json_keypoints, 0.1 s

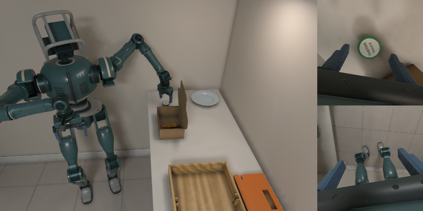R 414 -41 1071, 0 0 -100, 0 -100 0, 110. L 51 613 888, -6 10 -99, 89 45 -1, 84. Base. Camera 1273 57 1825, -74 30 -60, 38 93 0
{"right": {"points": [414.3, -41.4, 1191.3, 414.3, 23.7, 1071.3, 414.2, -106.3, 1071.2]}, "left": {"points": [59.1, 600.3, 1006.7, 97.6, 636.1, 887.1, 5.3, 589.3, 888.1]}, "base": [0.0, 0.0, 0.000]}

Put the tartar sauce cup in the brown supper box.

{"right": {"points": [414.5, -41.5, 1191.2, 414.5, 23.6, 1071.2, 414.4, -106.4, 1071.1]}, "left": {"points": [53.8, 601.7, 1001.6, 91.0, 639.2, 882.1, -0.1, 590.0, 883.2]}, "base": [-0.1, 0.0, 0.000]}
